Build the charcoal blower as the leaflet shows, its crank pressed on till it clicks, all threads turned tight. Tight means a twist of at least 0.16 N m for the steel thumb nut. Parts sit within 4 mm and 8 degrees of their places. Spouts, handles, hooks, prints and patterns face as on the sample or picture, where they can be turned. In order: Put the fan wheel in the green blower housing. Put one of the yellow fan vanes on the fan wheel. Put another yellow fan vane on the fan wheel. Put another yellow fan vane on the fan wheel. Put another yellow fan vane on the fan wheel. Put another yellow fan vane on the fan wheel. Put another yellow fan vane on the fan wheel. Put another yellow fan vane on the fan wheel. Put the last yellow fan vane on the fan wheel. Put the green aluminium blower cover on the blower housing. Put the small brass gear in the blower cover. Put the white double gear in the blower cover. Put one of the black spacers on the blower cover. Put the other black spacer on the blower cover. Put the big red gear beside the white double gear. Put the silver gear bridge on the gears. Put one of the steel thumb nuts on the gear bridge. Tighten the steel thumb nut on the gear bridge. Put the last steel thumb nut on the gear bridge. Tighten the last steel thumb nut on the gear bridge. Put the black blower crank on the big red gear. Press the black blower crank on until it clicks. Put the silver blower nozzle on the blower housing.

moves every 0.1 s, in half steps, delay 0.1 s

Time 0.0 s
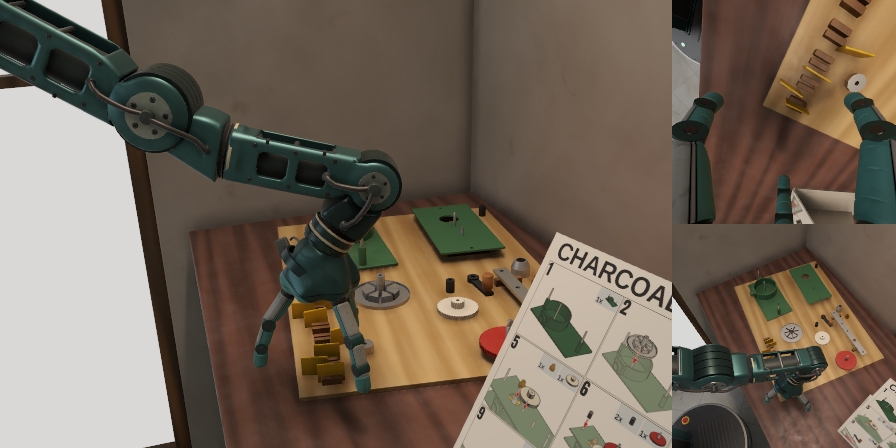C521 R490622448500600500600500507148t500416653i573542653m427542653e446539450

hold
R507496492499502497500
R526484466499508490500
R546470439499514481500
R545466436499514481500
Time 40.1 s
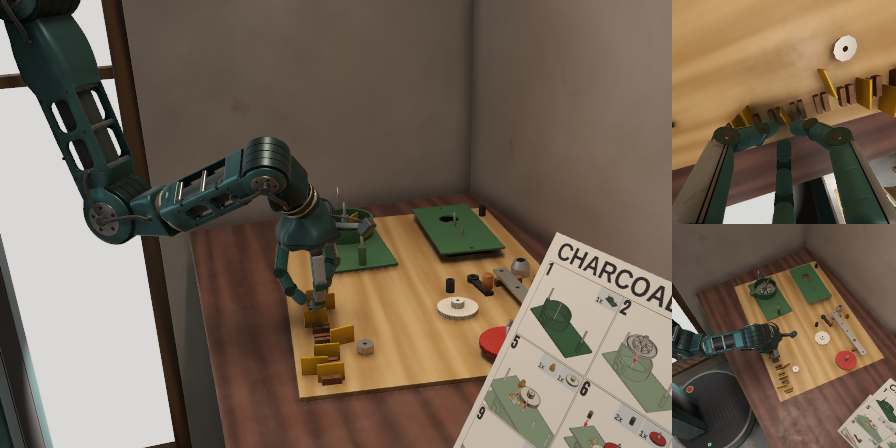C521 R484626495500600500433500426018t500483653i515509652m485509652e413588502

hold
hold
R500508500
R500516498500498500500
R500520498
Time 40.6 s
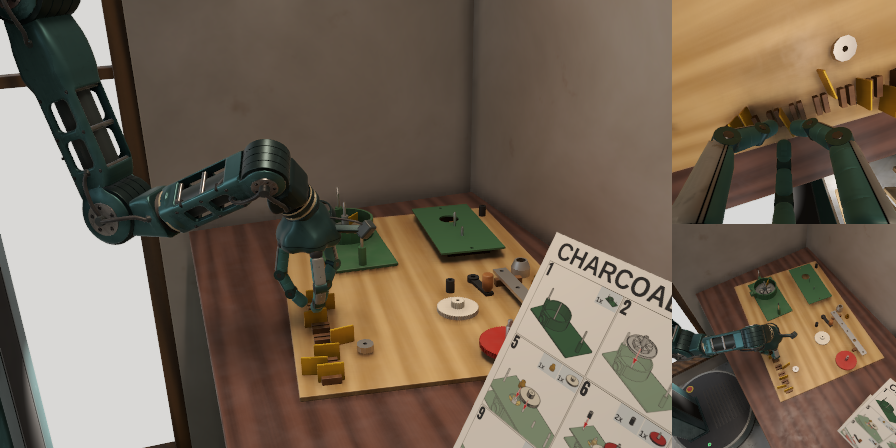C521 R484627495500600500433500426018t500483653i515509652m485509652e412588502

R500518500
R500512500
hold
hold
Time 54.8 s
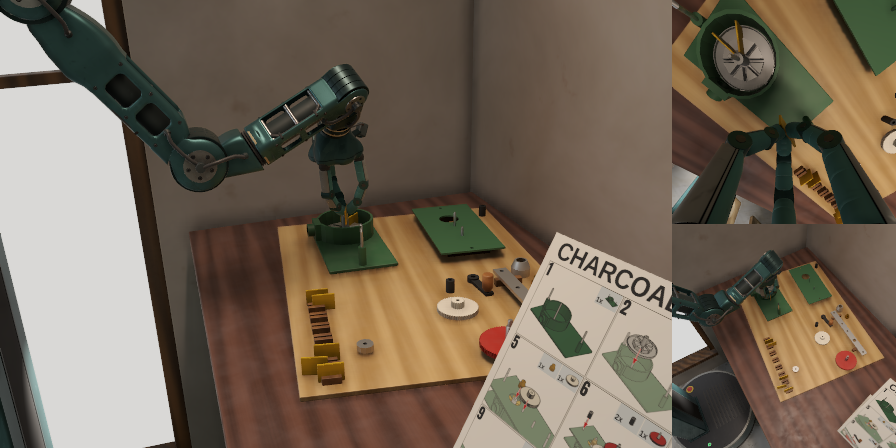C521 R498611561507600503550499413000t500494652i509505653m494503652e442573525

R504514578497470507500
R501522559497478507500
R501530539497486506500
R501534525497492504500
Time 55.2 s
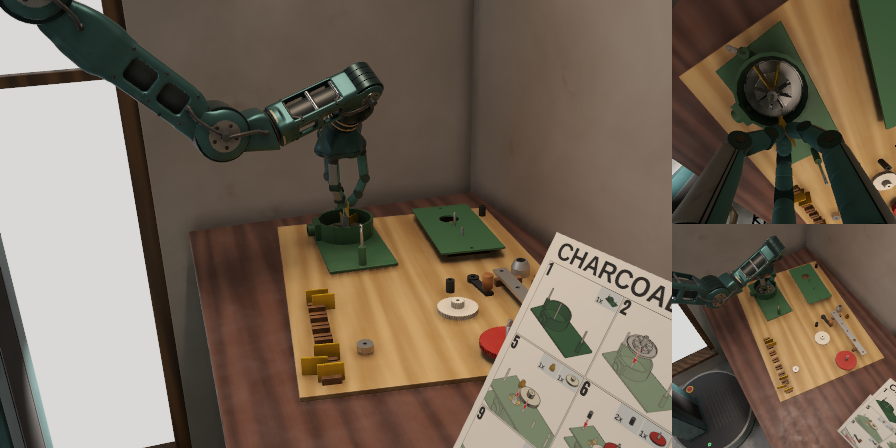C521 R498614574502600501563500423000t500494652i509505653m494503652e448567532

R500534510500496502500
R500530502
R500522498
R500514500
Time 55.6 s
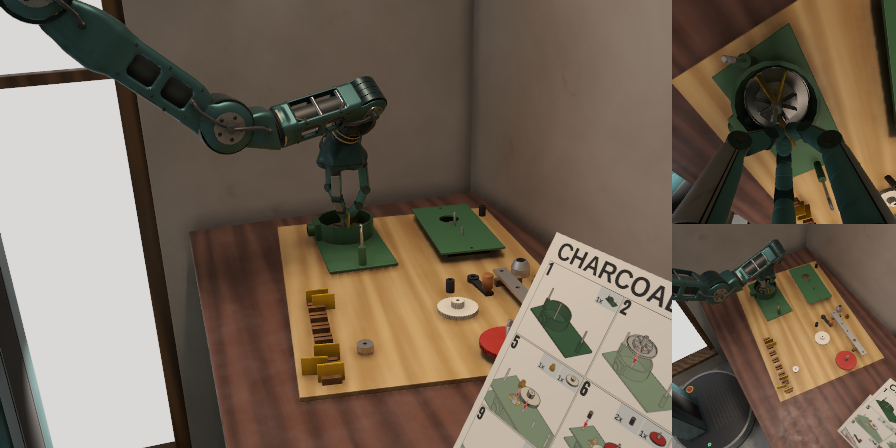C521 R498622576500600501565500424000t500494652i509505653m494503652e449564535

R500506500500500500500
R500502500
hold
hold
R500500500500500498500
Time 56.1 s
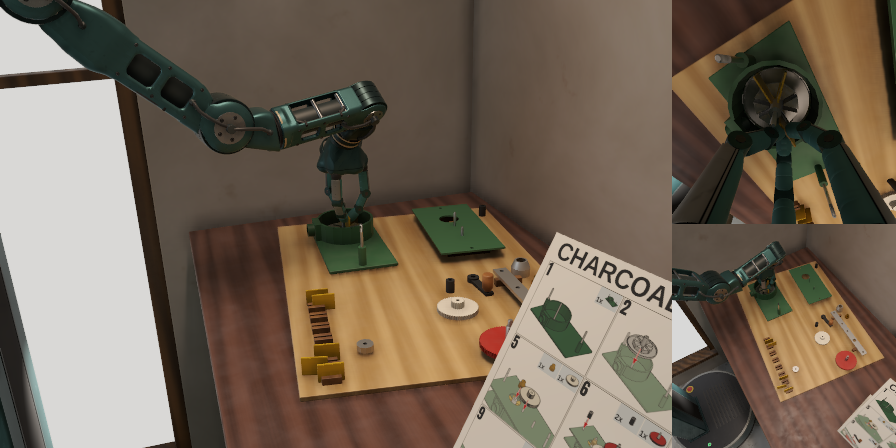C521 R498622576500600501565500424000t500494652i509505653m494503652e449564535

R498504500501498496500
R496510501501498494500
R498514502501500494500
R498514502501500496500
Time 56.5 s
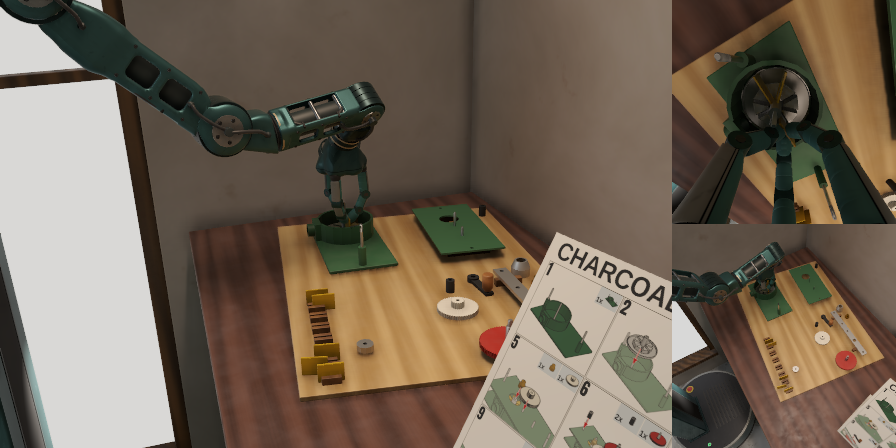C521 R498623576503600501566499425000t500494652i509505653m494503652e448565535

R500514500501500496500
R500510500
R500506500
hold
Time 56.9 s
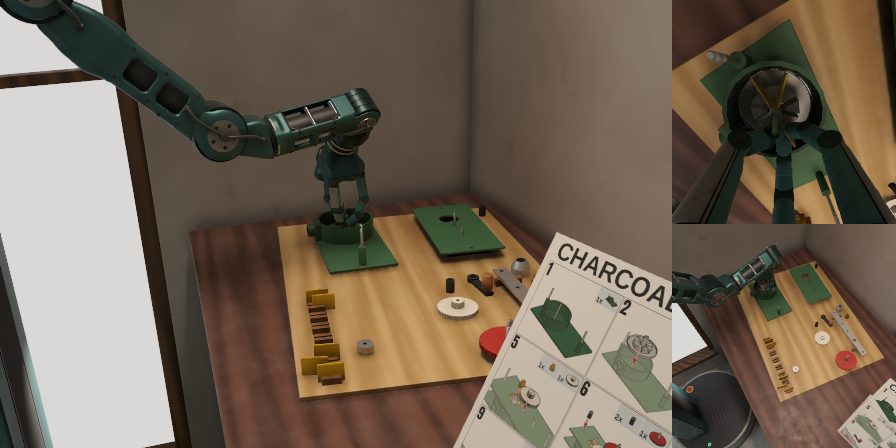C521 R498626576506600502566497425000t500494652i509505653m494503652e446567534

hold
hold
Rt500508496i488493493m510494494
Rt500501500i499500500m501500500
Rt500499500i501500500m499500500
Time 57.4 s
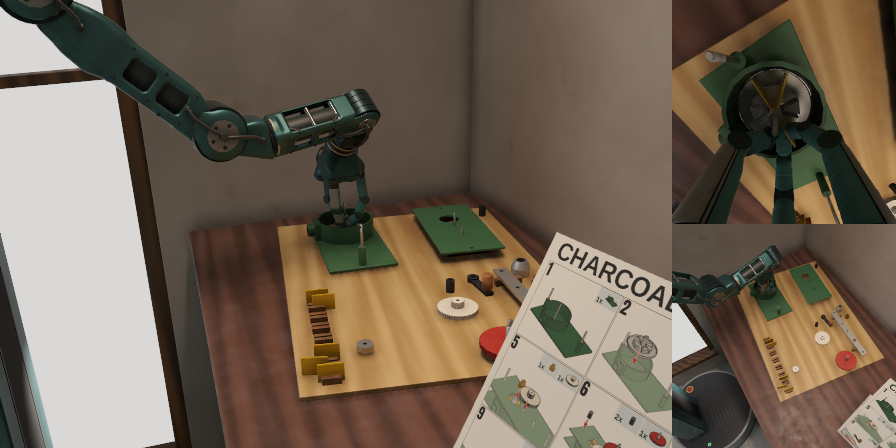C521 R498626576506600502566497425000t500493652i509505653m494504652e446567534

Rt500498500i501501500m499501500
Rt500498499i501500499m498501499
R500498500t500498499i501501499m498501499
R500492500t500494500i503502499m495503500
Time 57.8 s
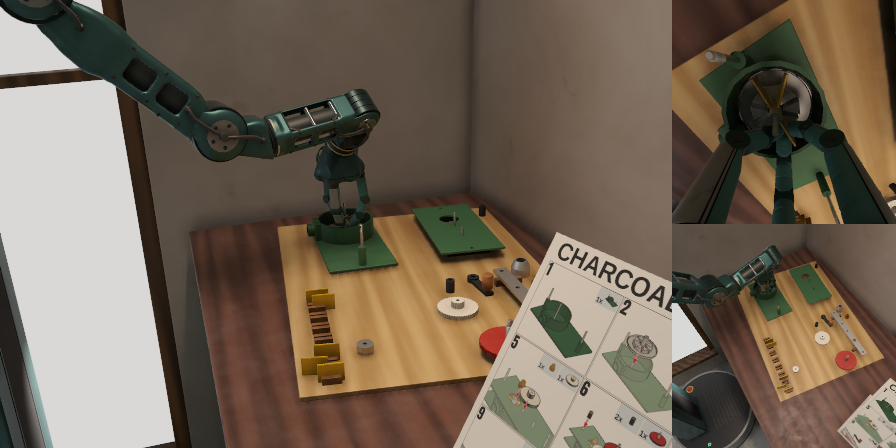C521 R498626576506600502566497425005t500491652i512507654m492505652e446567534

R500486500t500495500i502501499
R500484500i500500499
R498484500m499500501
R500490500
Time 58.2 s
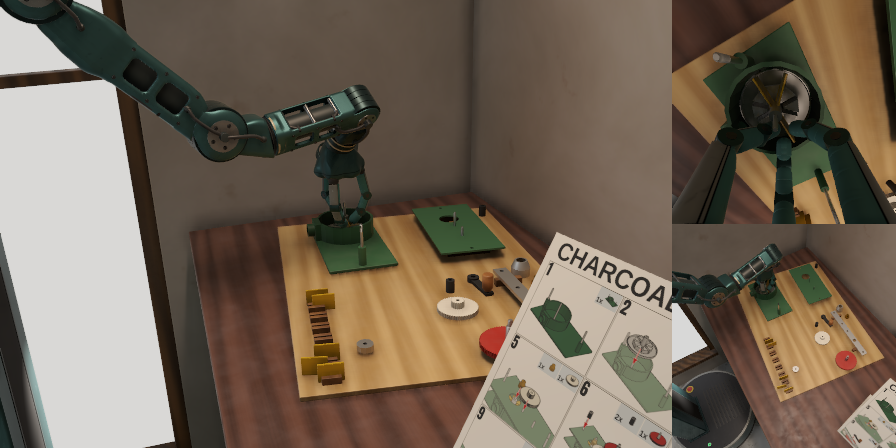C521 R498624576506600502566497425013t500486652i513508652m487507652e446567534

R500496500
hold
hold
R502500498499500508500t500502500i498499500m503498499
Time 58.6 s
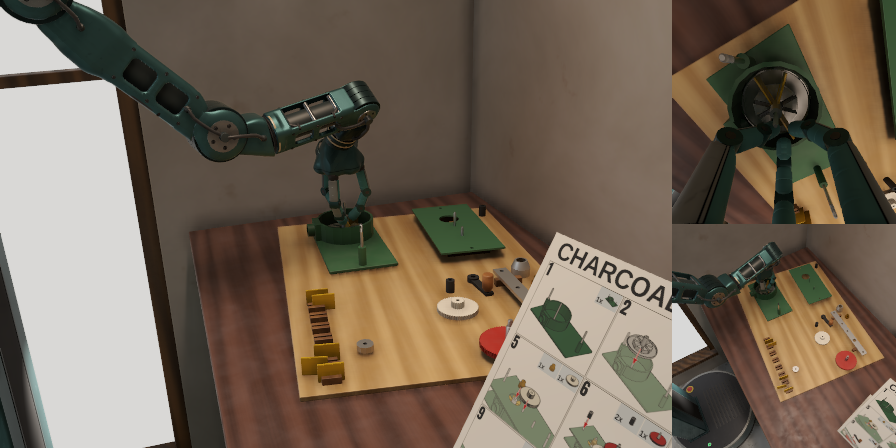C521 R498623576506600502566497425013t500485652i513507652m487507653e446567534

R507498497498502512500t500504500i496498500m505497499
R507496497499502508500t500504500m505497500
R502500498499500504500t500504500i496498500m504498500
R500502500t500504500i496498500m504498500
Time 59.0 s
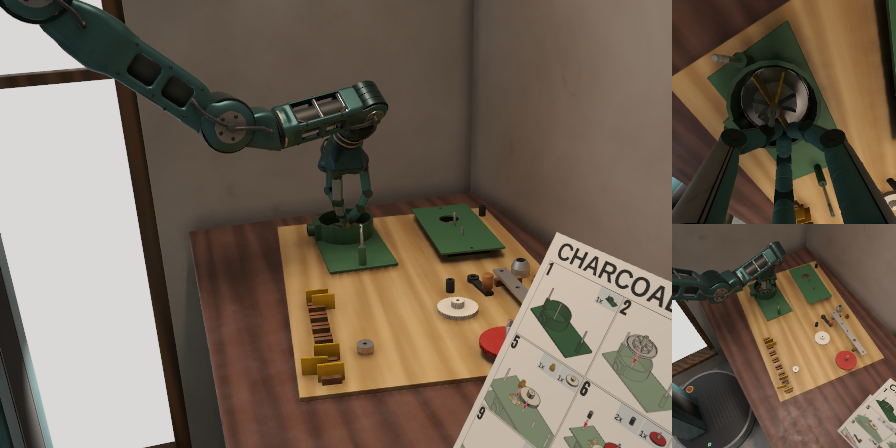C521 R498622576500600500565500424004t500489652i510506652m492505653e450564535

R500506500t500504500i496498500m504498500
R498512500t500505500i495497500
R500514500t500504498i495497497m506497497
R500514500t500505497i494496496m507496496
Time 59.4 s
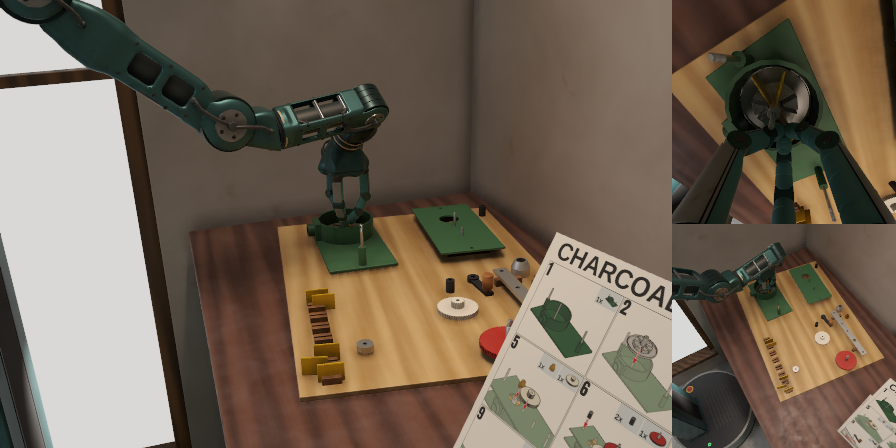C521 R498624576500600500566501425000t500492653i506503653m493504654e450563535

R500512500t500507496i493496495m510494494
R500510500i492496496
R500512500t500508496i491495495m511494493
Rt500509495i490494494m512493492
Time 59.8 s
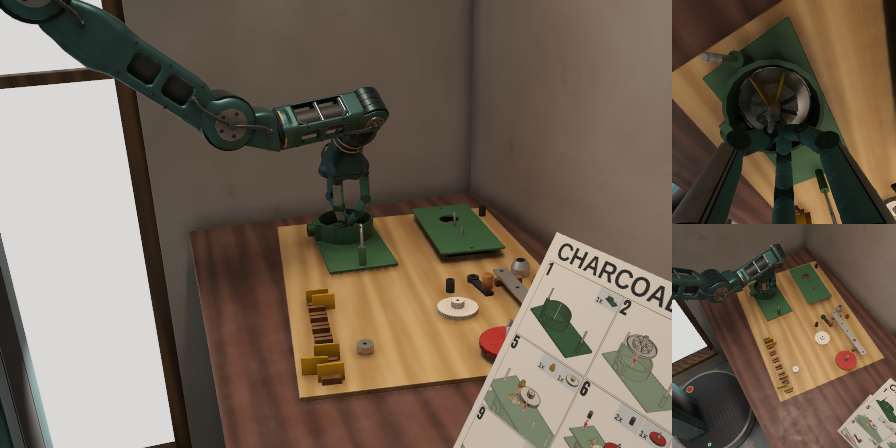C521 R498625576500600501566500425000t500492653i506503652m494503653e450563535

R500510500t500510495i489494494m513492492
R500502500t500511495i488493493m514492491
R500492500t500512494i487492492m515491490
R500482500i486492491m516491489
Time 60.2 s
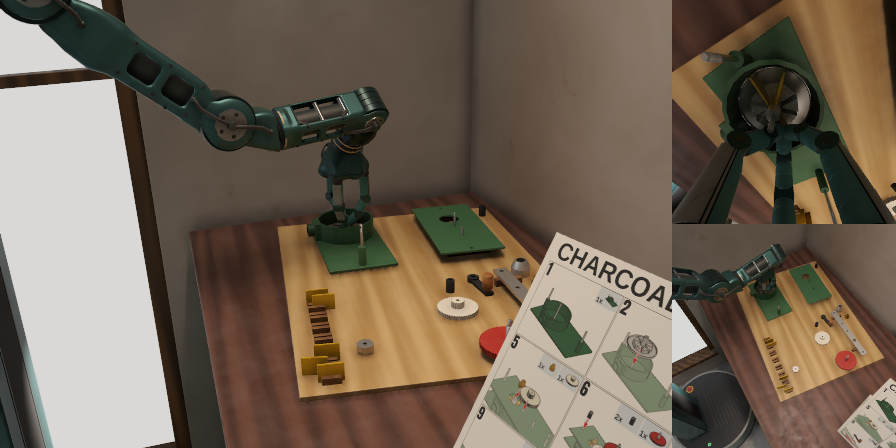C521 R498625576500600500566500424000t500492653i505503652m494503653e450563535

R500476500t500513493i485491490m517490489
R498484498t500514492i484491489m518490488
Rt500515491i483490488m519489486
Rt500515491i482490487m520488485
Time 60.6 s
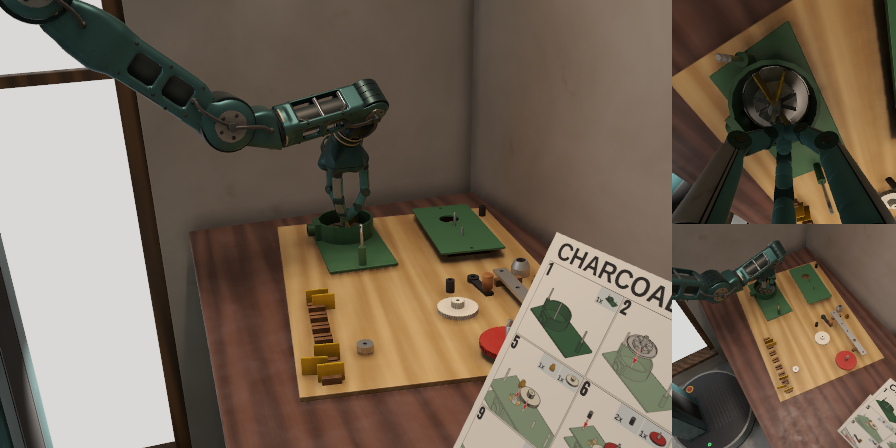C521 R498621576500600500566501425000t500493652i506503652m494503653e450563535

Rt500516490i481489486m521488484
Ri480489486m522487484
Rt500511494i487492492m515491490
R500496500t500508495i489494493m512493492
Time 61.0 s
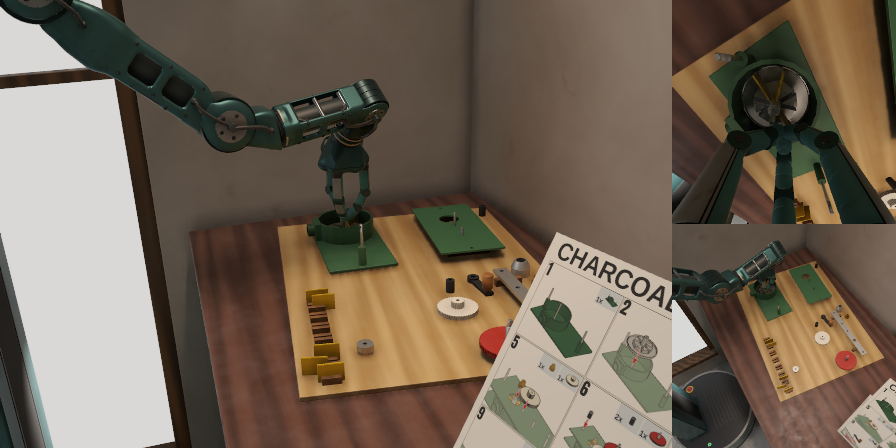C521 R498622576500600500566501425000t500493652i506503652m494503653e450563535

R500490500t500502497i497498496m504498495
R500482498500502498500t500494499i505503499m495503498
R500478490500504498500t500492501i508505501m492504500
R497476475501508496500t500493501
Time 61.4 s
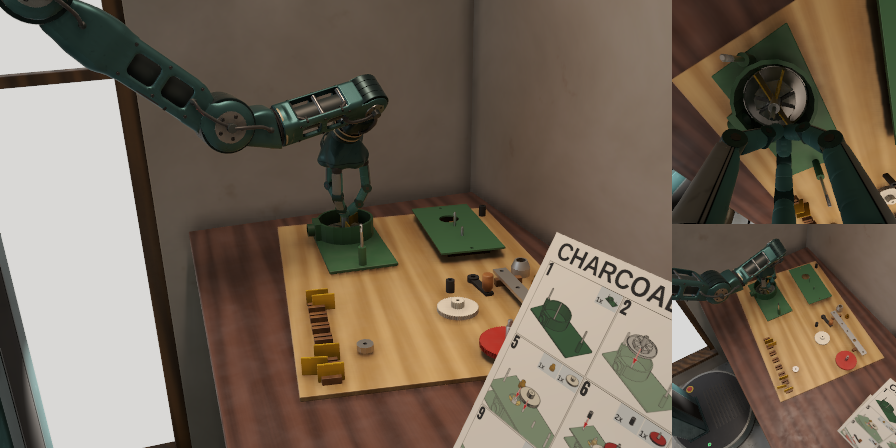C521 R498618575501600501565500424006t500488652i509505651m490506651e449564534

R496476458503516496500
R491480439503524496500t500499500i501501500m499501500
R490486421503530494500
R489496406503536496500t500501500
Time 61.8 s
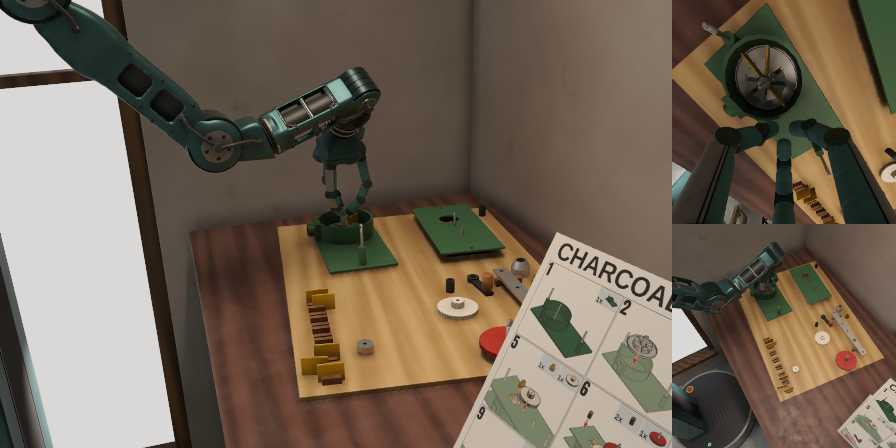C521 R497614565504600502554500416015t500484652i513508652m487508652e445570529

R487506394502542498500
R486510388502546500500t500501500i499500500m501500500
R487512386500548500500
R489512386500550502500
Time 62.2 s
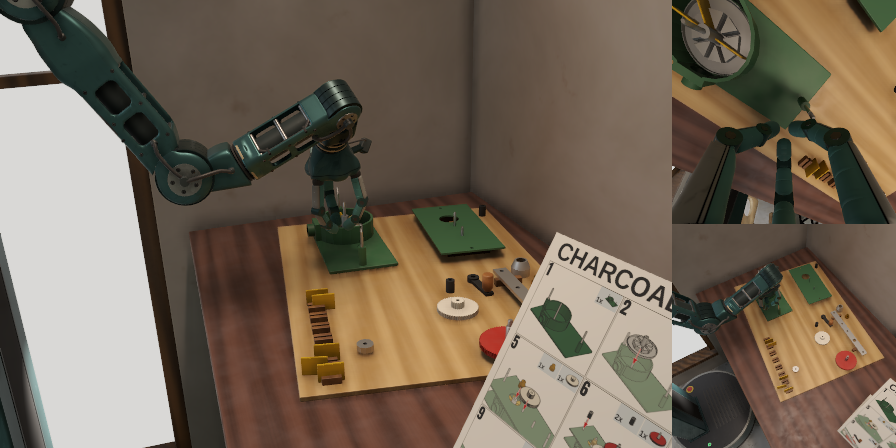C521 R494616540506600502522501402013t500485652i513507652m487507652e433580514

R487512386499552504500
R487510386499552504500
R489510386500552502500
R489510386500554502500
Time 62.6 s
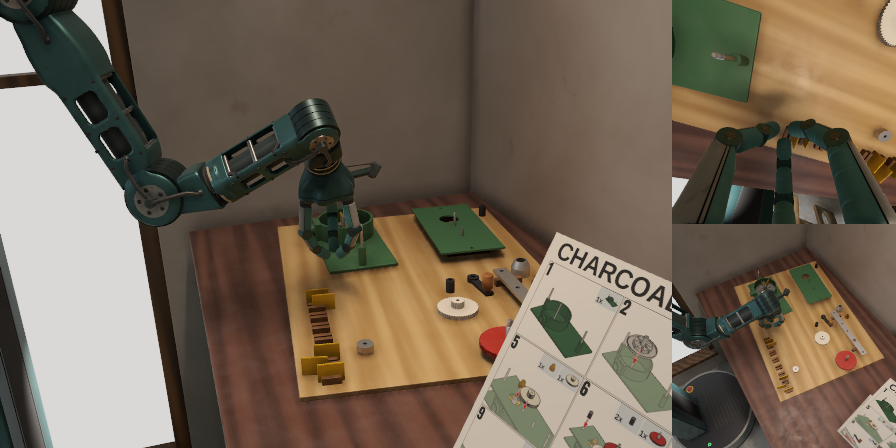C521 R492618516504600501484502401012t500485652i513507652m487507652e425584505

R489510386499554504500
R486512388499554504500
R489512386500554502500
R487512386500554502500
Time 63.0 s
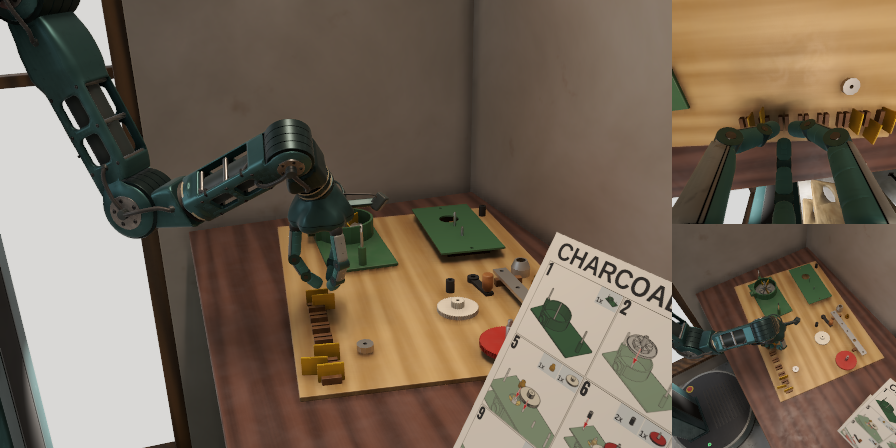C521 R489620492502600501447502415012t500485652i513507652m487507652e420585499

R486510388499554504500
R488512398499548504500
R491514409498542502500
R494516426498534502500
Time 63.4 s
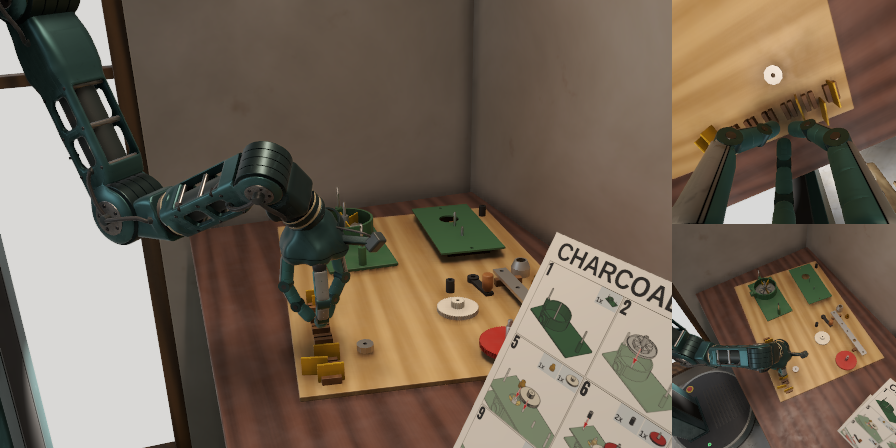C521 R487623470500600501421501439012t500485652i513507652m487507652e419585493

R494514444498526500500
R496512465500516500500
R497510483500508500500
R500506492
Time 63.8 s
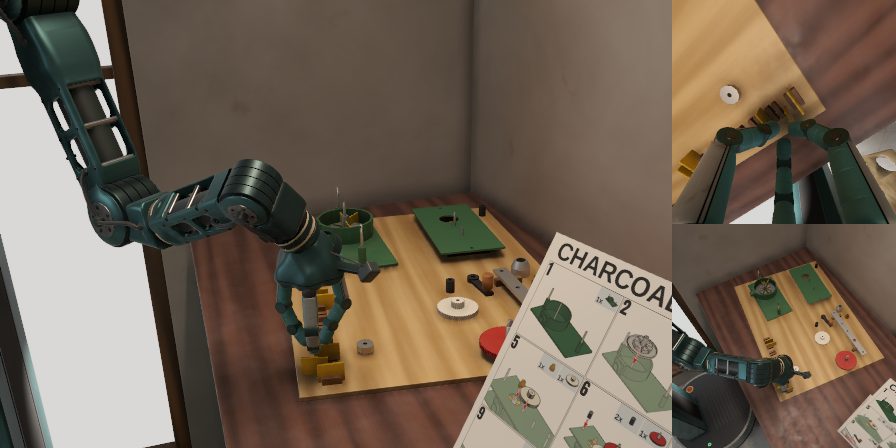C521 R486625461500600501413501450012t500485652i513507652m487507652e419584490

hold
hold
hold
R500506502
R500510500
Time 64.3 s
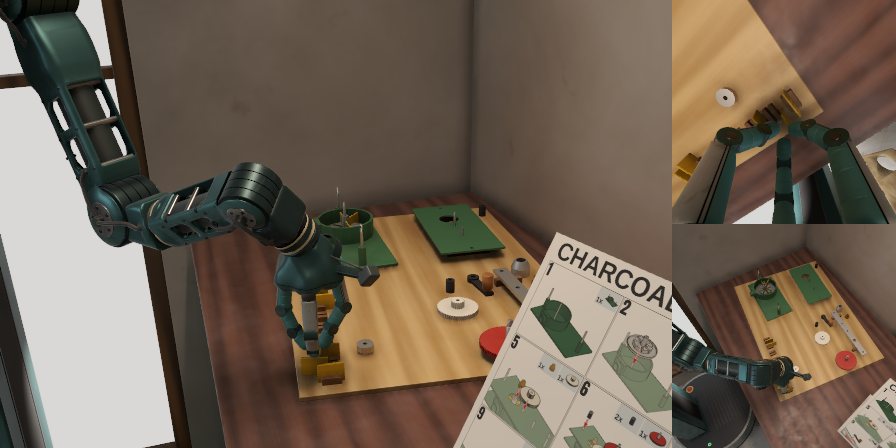C521 R486626461500600500413500451012t500485652i513507652m487507652e419584490

R500516500
R500518498
R500516500
R500508500
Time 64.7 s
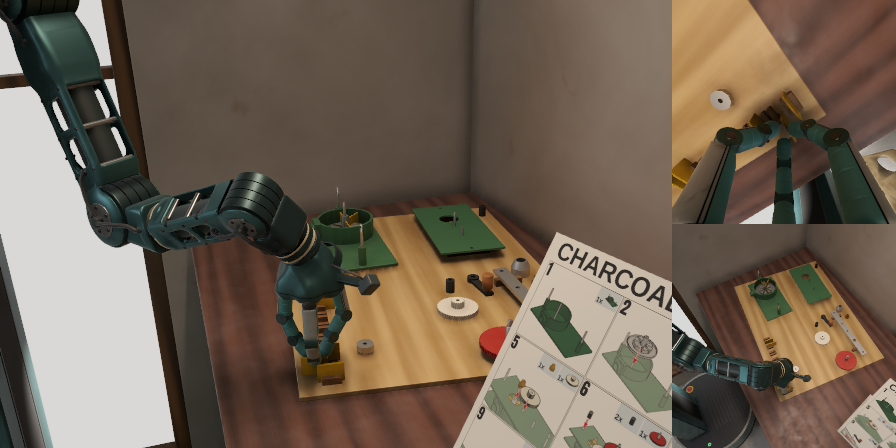C521 R486629461500600500413500450012t500485652i513507652m487507652e418585490

R500504500
hold
hold
R500500500
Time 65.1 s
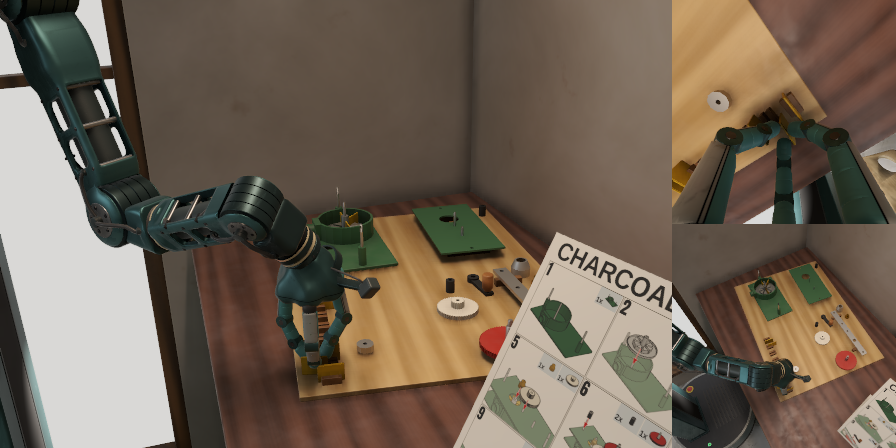C521 R486630461500600500413500450012t500485652i512507652m487507652e418585490

hold
Rt500503500i499499500m502499500
R500502500t500505500i497498500m504498500
Rt500505500
Rt500505500i496498500m504498500
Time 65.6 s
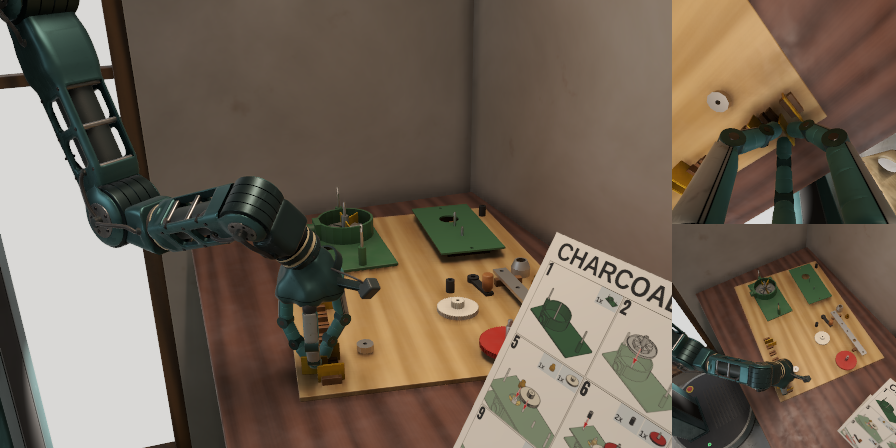C521 R486630461500600500413500451007t500489653i511506652m489506652e418585490

Rt500500499i501500500m504498500
Rt500499500m504497500
Rm505497500
R500496498t500507497i491495496m507496495
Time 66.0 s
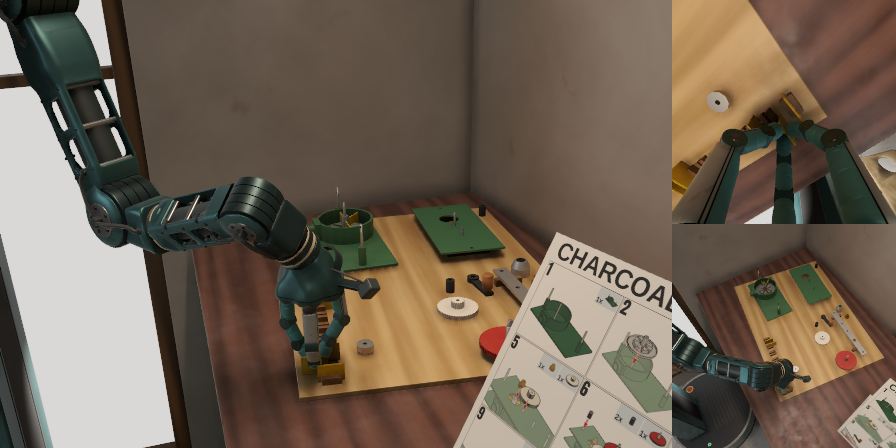C521 R486630461500600500413500450005t500489652i511507653m493504653e418585490

R500488498t500513494i484491491m513492490
R500476500i484491491
R501468506500498500500
R501464518500496500500
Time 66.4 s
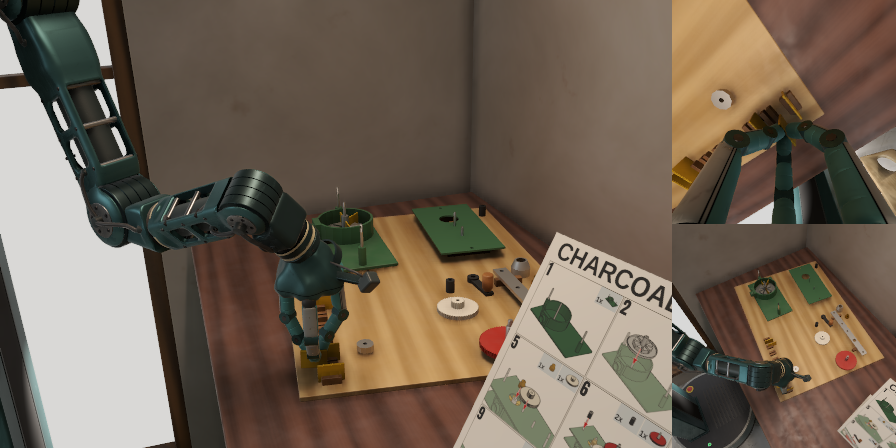C521 R486627461500600500413500450000t500492652i510506652m494503652e418584490

R502462531500492500500
R503464549500488502500
R504470566500484502500
R504480586500478500500
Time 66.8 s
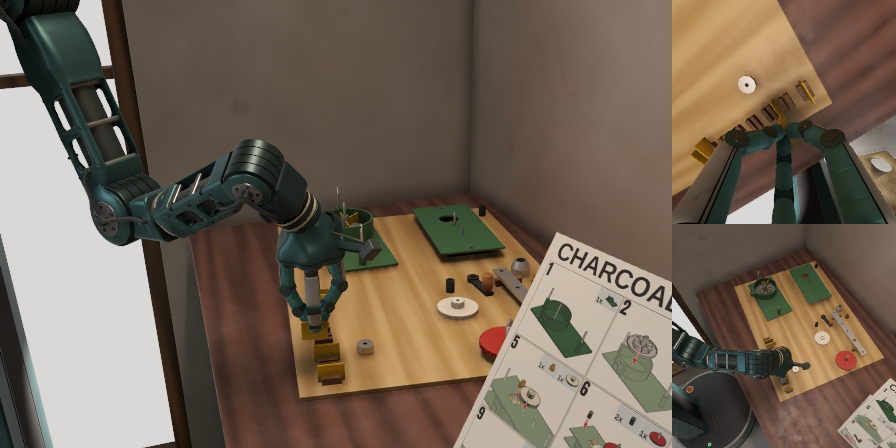C521 R486619471500600500418500443000t500492652i510506652m494503652e419585493

R506488599500474500500
R506492607500472500500
R508494611502472500500
R507496613502470500500t500512494i484491490m514492490
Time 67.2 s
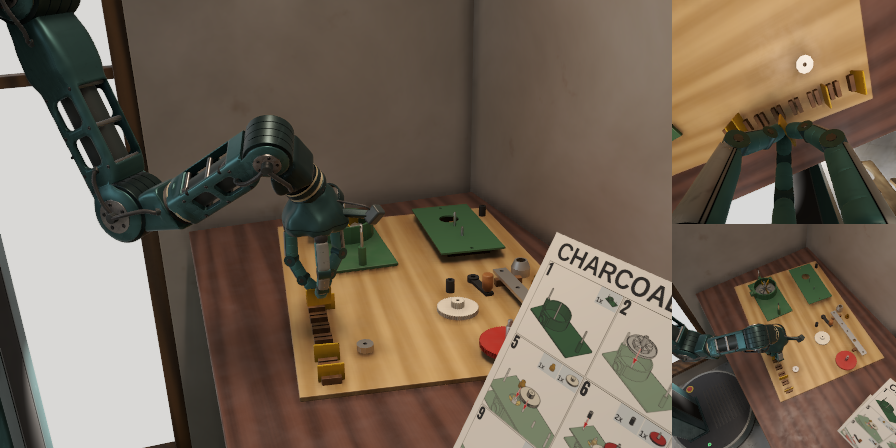C521 R487617490500600499429499430000t500492652i510506652m494503652e419586498

R508496611502470500500t500513492i482489488m516491488
R508496611502470500500t500515492i480488487m518490487
R507496613502470498500
R507496613502470498500
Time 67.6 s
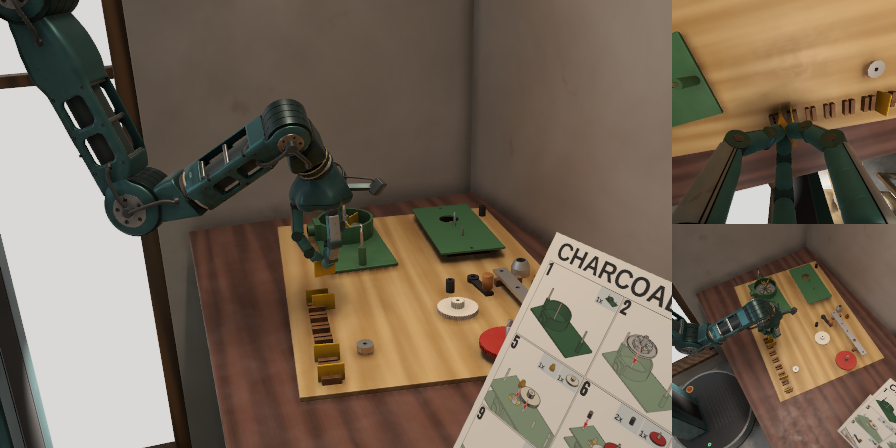C521 R489616516500600500448500415000t500493652i509505652m495503651e420586507

R508496611502470500500
R508494611502472500500
R507496613502472500500
R507496613500474498500
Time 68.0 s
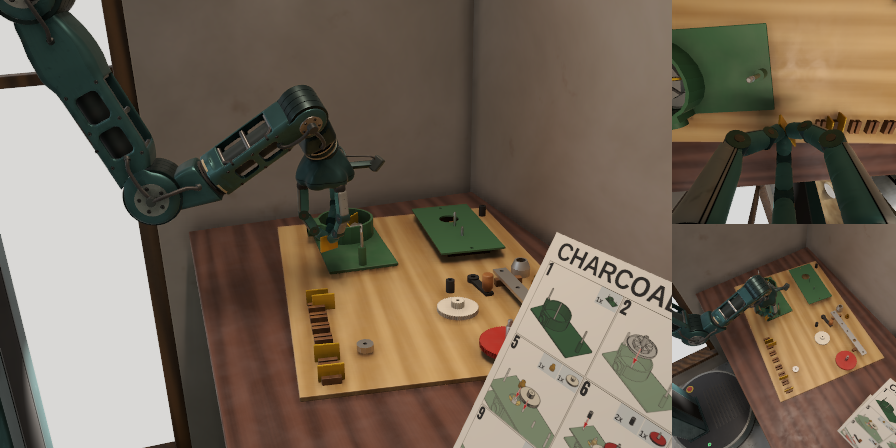C521 R491615540500600500467500406000t500493652i509505652m495503651e425584514

R508496611500474498500
R508496609502476500500
R507498605502478500500
R507504593502482498500
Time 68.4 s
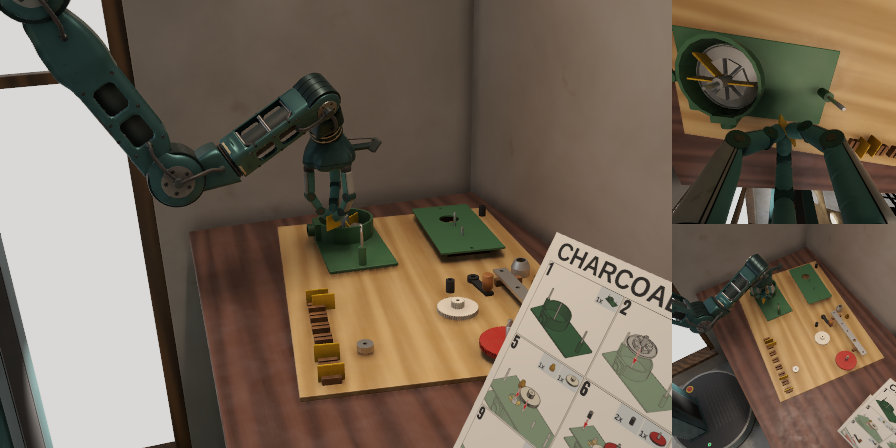C521 R492614560500600500482500402000t500493652i509505652m495503651e430581521

R506512578502486498500
R503520560502490500500
R502524541502492500500
R502524523
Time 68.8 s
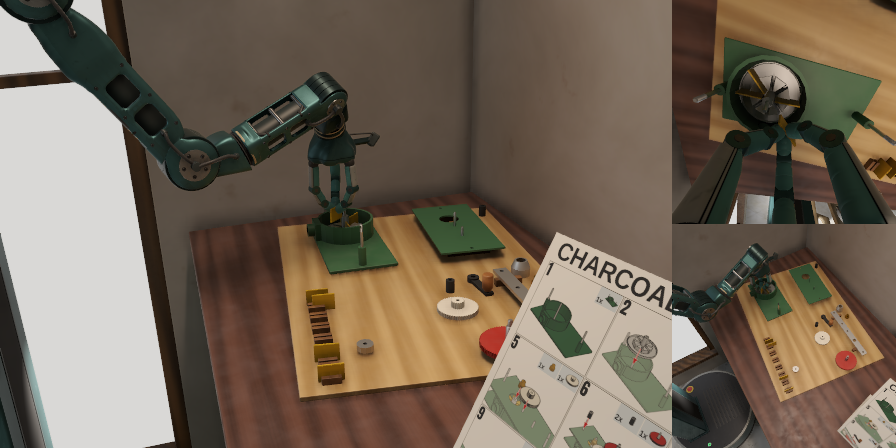C521 R493618576500600500493500400000t500493652i509505652m495503651e435577530

R500524510
R500520502
R500514500
hold
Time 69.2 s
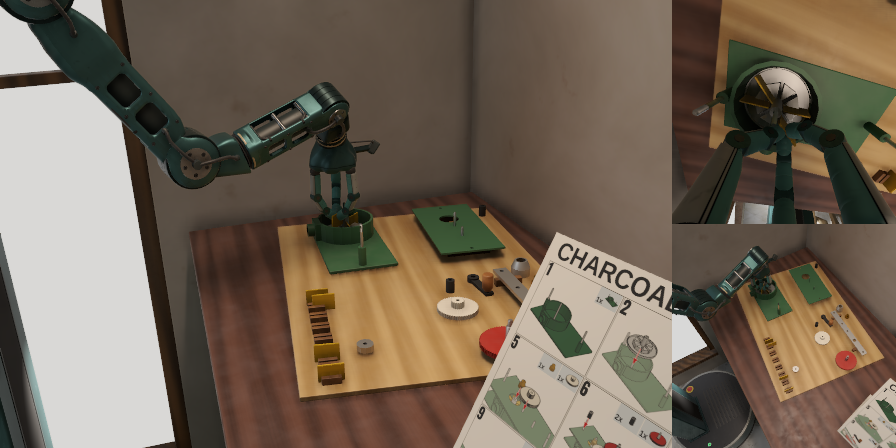C521 R493622578500600501493501400000t500493652i509505652m495503651e434577530

hold
hold
R500502500498500498500
R498506500
R498510502498502498500
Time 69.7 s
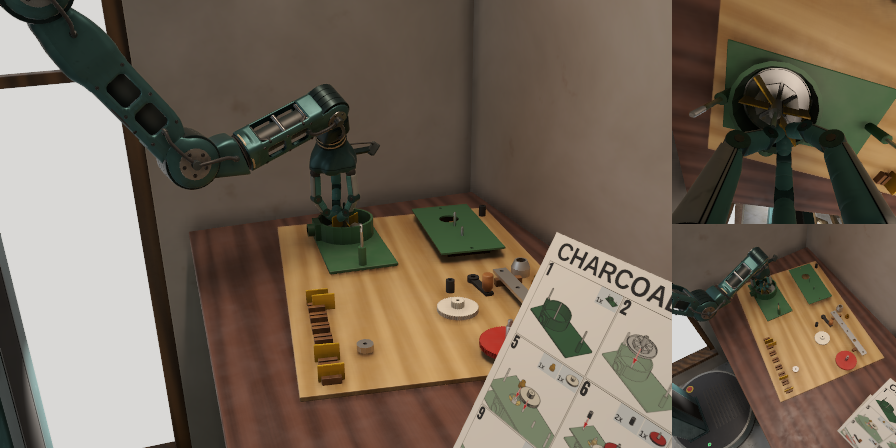C521 R493623578501600500493500400000t500493652i509505652m495503651e434577530

R500514502
R500512500
R500510500
hold
